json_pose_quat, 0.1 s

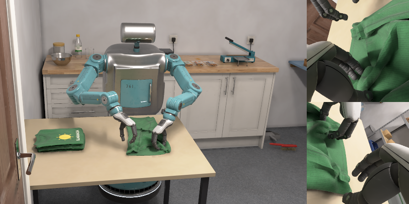R 675 -129 65, 18 -3 -98, 67 74 10, 35, tips 15 22 125, 21 72 126, 4 72 125. L 671 39 18, 12 8 -99, -53 85 1, 34, tips 15 -22 124, 22 -71 126, 4 -71 126. Base. Camera 2232 -377 856, -91 22 -35, 21 98 5
{"right": {"position": [0.675, -0.129, 0.065], "rotation": [0.088, 0.360, 0.928, 0.020], "gripper": 0.035, "thumb": [0.015, 0.022, 0.125], "index": [0.021, 0.072, 0.126], "middle": [0.004, 0.072, 0.125]}, "left": {"position": [0.671, 0.039, 0.018], "rotation": [0.072, -0.274, 0.959, 0.024], "gripper": 0.034, "thumb": [0.015, -0.022, 0.124], "index": [0.022, -0.071, 0.126], "middle": [0.004, -0.071, 0.126]}, "base": [0.000, 0.000, 0.000]}

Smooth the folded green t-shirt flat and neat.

{"left": {"gripper": 0.023, "thumb": [0.015, -0.028, 0.124], "index": [0.021, -0.065, 0.126], "middle": [0.004, -0.065, 0.126]}}
